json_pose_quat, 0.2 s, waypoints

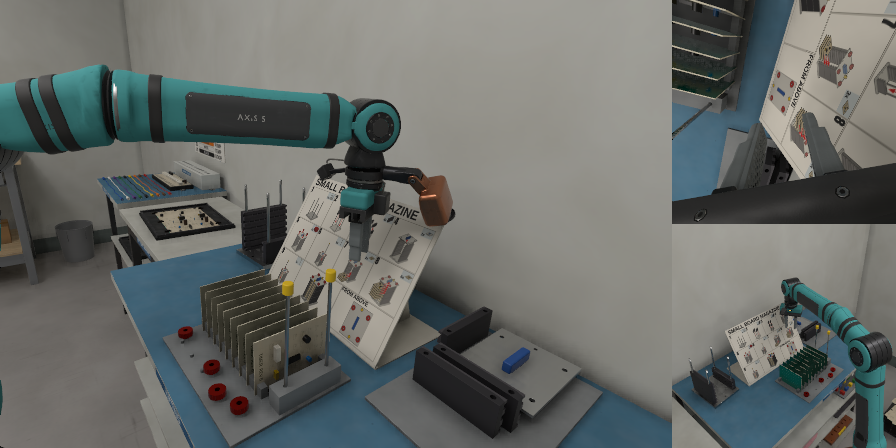R 644 -331 197, 0 1 -100, 94 33 0, 36. Base. Camera 120 -718 463, 72 61 -32, 66 -75 4
{"arm": {"position": [0.644, -0.331, 0.197], "rotation": [0.005, -0.579, -0.815, -0.005], "gripper": 0.036}, "base": [0.000, 0.000, 0.000]}

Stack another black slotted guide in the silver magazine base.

{"arm": {"position": [0.632, -0.405, 0.166], "rotation": [0.002, -0.648, -0.762, 0.000]}}
